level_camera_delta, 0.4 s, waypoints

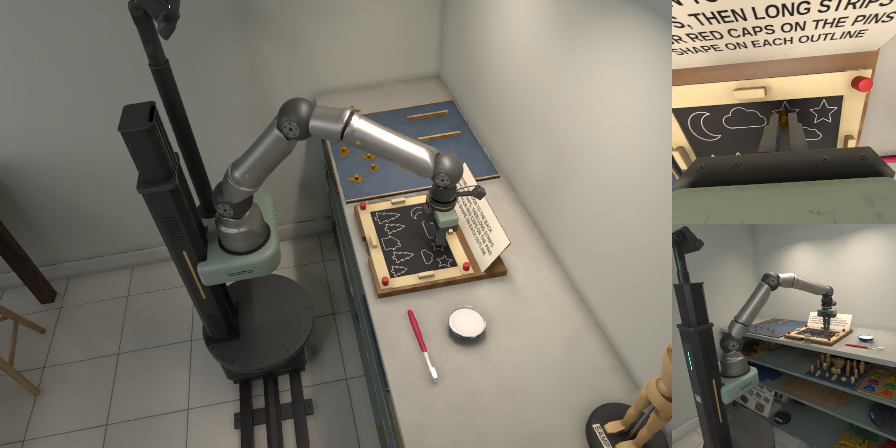R 189 959 885, 0 100 1, 16 1 -99, 11. Base. Camera 1010, -6 71 70, 100 8 0

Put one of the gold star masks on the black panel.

R501502498500500500489 B500500500
